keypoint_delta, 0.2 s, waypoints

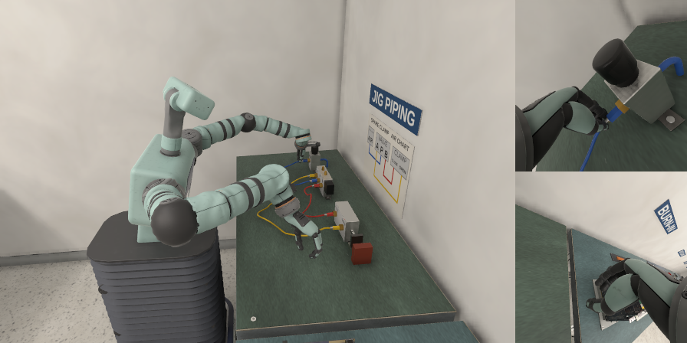R 101 566 670, 0 100 0, 75 0 -66, 25, tips 13 20 105, 17 58 105, 3 58 105. L 196 730 1586, -1 100 0, 7 0 -100, 0, tips 7 -35 104, 18 -43 106, 2 -45 106. Base. Camera 781, -2 44 90, 100 5 0

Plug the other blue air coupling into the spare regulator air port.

R501501500504499497497499503t500500500i500500500m500500501 L500500498501500499502500499t510466481i497523487m502513493 B500500500
